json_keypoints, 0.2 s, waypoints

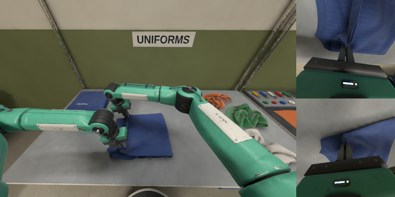R 565 143 871, 0 -22 -98, 7 -97 22, 5. L 372 129 871, 1 -22 -98, 7 -97 22, 5. Base. Head 0 40. Camera 141 2 1379, 76 0 -64, 0 -100 0
{"right": {"points": [564.9, 169.2, 987.9, 564.2, 154.6, 868.2, 565.9, 130.6, 873.7]}, "left": {"points": [370.9, 154.6, 988.1, 372.6, 116.5, 873.7, 370.8, 140.6, 868.3]}, "base": [0.0, 0.0, 0.000], "head": [0.000, 0.697]}

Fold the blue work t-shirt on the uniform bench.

{"right": {"points": [561.3, 195.8, 969.3, 561.9, 174.8, 850.8, 563.2, 155.5, 855.9]}, "left": {"points": [368.9, 181.2, 968.9, 371.5, 139.1, 855.9, 369.9, 162.5, 849.8]}}
